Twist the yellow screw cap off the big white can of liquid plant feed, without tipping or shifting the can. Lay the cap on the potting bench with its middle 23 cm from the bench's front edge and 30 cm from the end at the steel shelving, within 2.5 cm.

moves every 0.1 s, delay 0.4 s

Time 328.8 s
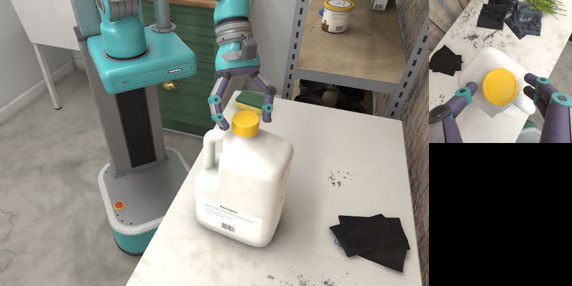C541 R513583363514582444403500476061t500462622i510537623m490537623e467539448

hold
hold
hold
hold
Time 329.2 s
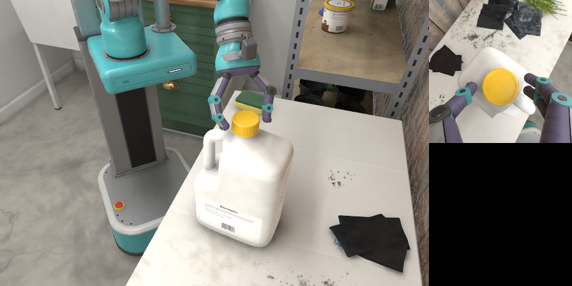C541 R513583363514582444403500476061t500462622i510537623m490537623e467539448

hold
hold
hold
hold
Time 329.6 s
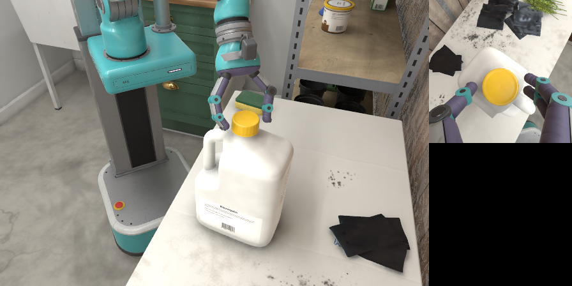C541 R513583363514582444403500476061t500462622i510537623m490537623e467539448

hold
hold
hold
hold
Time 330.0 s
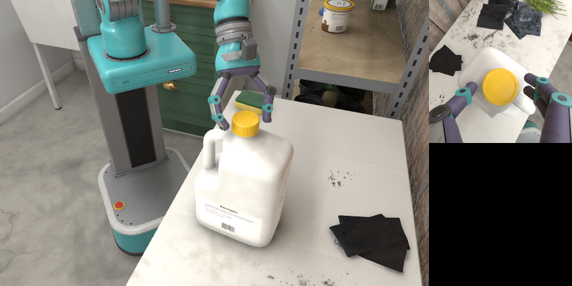C541 R513583363514582444403500476061t500462622i510537623m490537623e467539448

hold
hold
hold
hold
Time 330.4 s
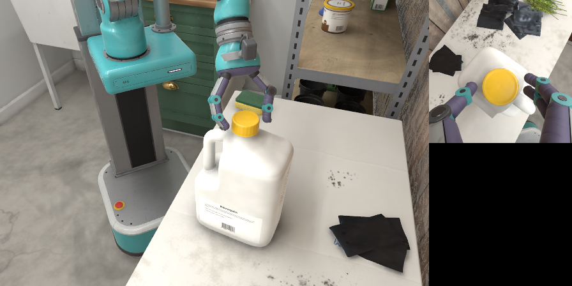C541 R513583363514582444403500476061t500462622i510537623m490537623e467539448

hold
hold
hold
hold
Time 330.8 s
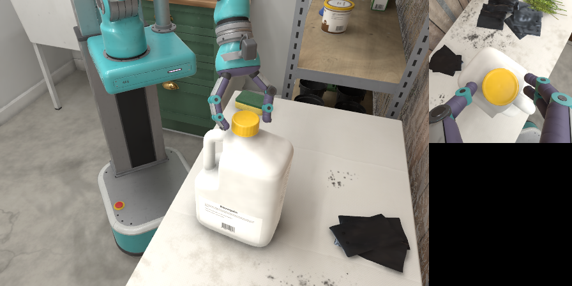C541 R513583363514582444403500476061t500462622i510537623m490537623e467539448

hold
hold
hold
hold
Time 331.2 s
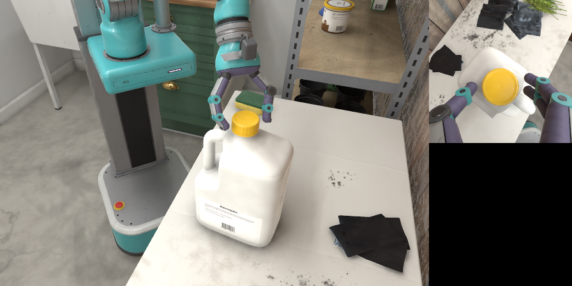C541 R513583363514582444403500476061t500462622i510537623m490537623e467539448

hold
hold
hold
hold
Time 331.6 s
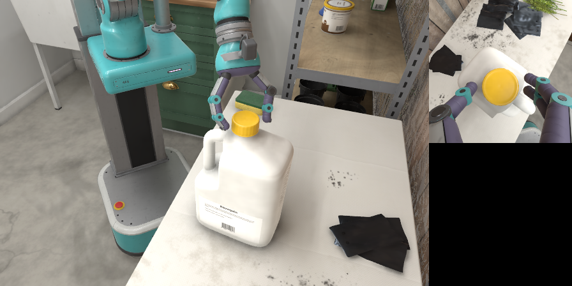C541 R513583363514582444403500476061t500462622i510537623m490537623e467539448

hold
hold
hold
hold
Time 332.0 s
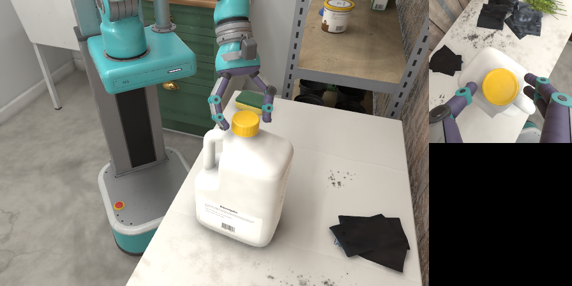C541 R513583363514582444403500476061t500462622i510537623m490537623e467539448

hold
hold
hold
hold
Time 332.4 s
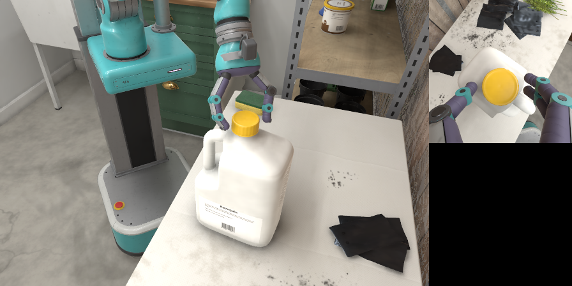C541 R513583363514582444403500476061t500462622i510537623m490537623e467539448

hold
hold
hold
hold
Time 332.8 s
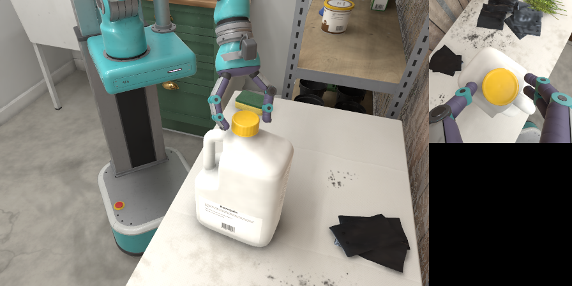C541 R513583363514582444403500476061t500462622i510537623m490537623e467539448

hold
hold
hold
hold
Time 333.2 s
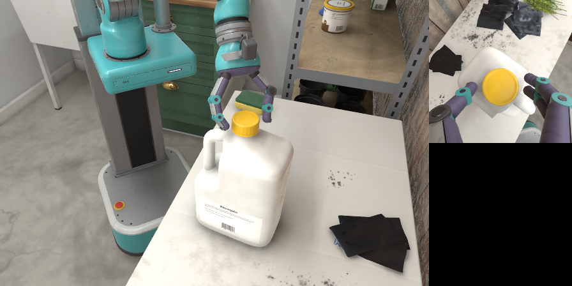C541 R513583363514582444403500476061t500462622i510537623m490537623e467539448

hold
hold
hold
hold
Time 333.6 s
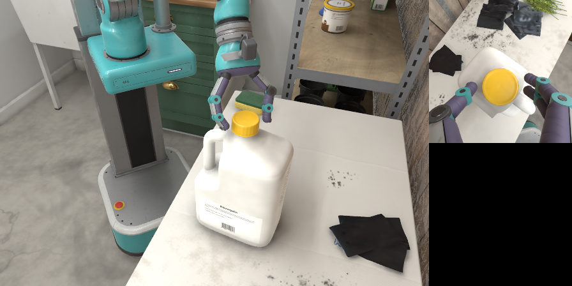C541 R513583363514582444403500476061t500462622i510537623m490537623e467539448

hold
hold
hold
hold
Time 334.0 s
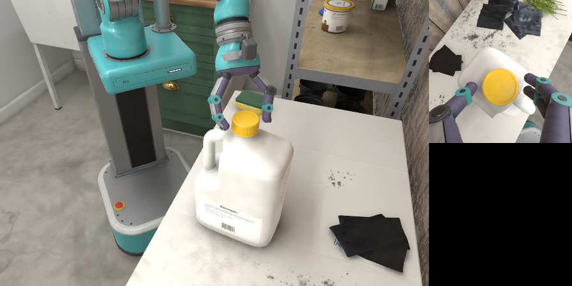C541 R513583363514582444403500476061t500462622i510537623m490537623e467539448

hold
hold
Rt500505500i500495500m500495500
hold
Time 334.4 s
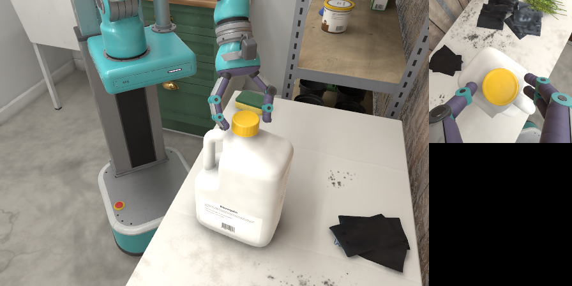C541 R513583363514582444403500476061t500462622i510537623m490537623e467539448

Rt500505500m500495500
Rt500505500i500495500m500495500
Rt500505500i500495500m500495500
Rt500505500i500495500m500495500
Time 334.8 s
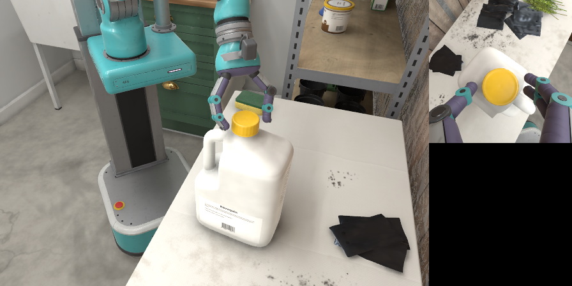C541 R513583363514582444403500476060t500462622i510537623m490537623e467539448

Rt500505500i500495500m500495500
Rt500499500i500495500m500495500
Rt500503500i500498500m500498500
Rt500515497i500489498m500489498
